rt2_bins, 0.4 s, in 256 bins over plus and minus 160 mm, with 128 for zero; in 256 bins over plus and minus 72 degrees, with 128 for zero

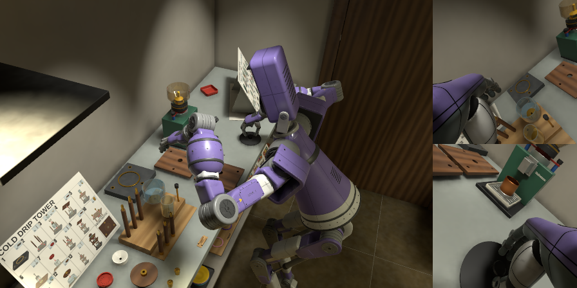R 354 -398 42, 0 0 -100, 97 26 0, 36, tips 15 21 124, 24 72 125, 6 72 125, -10 41 66. L 418 253 384, 0 0 -100, -99 15 0, 96, tips 15 24 116, 21 -118 117, 4 -119 118, -12 -119 114. Base. Camera -114 1182 1313, 30 -71 -64, -92 -40 1

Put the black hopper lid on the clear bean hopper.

0 128 128 118 128 128 128 196 128 130 128 128 123 128 128 123 128 128 128 128 128 128 128 128 128 128 0 128 128 128 128 128 128 128 128 128 128 128 128 128 128 128
